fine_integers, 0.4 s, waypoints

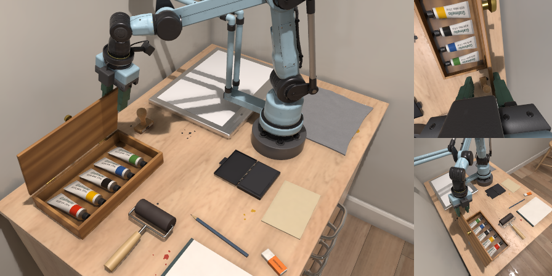R 290 -342 191, 7 -24 -97, 0 -97 24, 41. Camera 779 277 765, -60 -41 -69, -56 83 0
28997,-34245,19147,28930,133,1002,4148

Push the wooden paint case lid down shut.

28836,-27369,13623,25851,130,410,4133
